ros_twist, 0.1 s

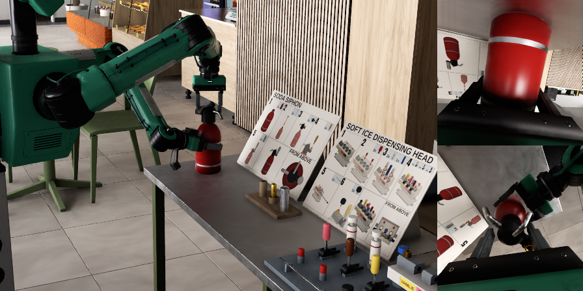R 686 -31 1026, -1 0 -100, -88 47 0, 64. L 696 -29 902, 97 3 -26, -3 100 0, 89. Base. Camera -663 -1929 1624, 56 77 -30, 81 -59 1

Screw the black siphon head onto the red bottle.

right_twist: {linear: {x: 0.001, y: 0.002, z: 0.121}, angular: {x: 0.00, y: 0.01, z: 0.48}}
right_gripper: {position: 0.064}
left_twist: {linear: {x: 0.000, y: 0.000, z: 0.000}, angular: {x: 0.00, y: 0.00, z: 0.00}}
left_gripper: {position: 0.079}
cmd_vel: {linear: {x: 0.000, y: 0.000}, angular: {z: 0.00}}
